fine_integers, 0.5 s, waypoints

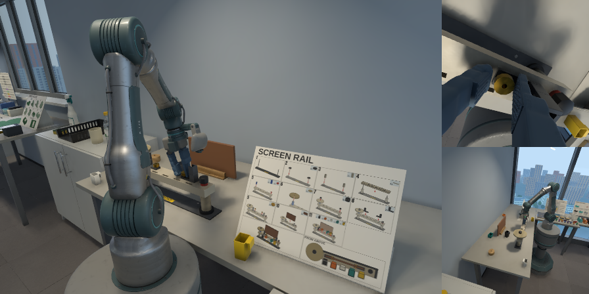R 317 241 140, 7 -18 -98, 41 -89 20, 32. Base. Camera -145 -645 588, 54 77 -34, 80 -59 -7
31719,24070,13974,28777,6225,468,3201,0,0,0

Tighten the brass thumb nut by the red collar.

30558,24184,13974,28561,-7298,-778,1401,-23,77,1
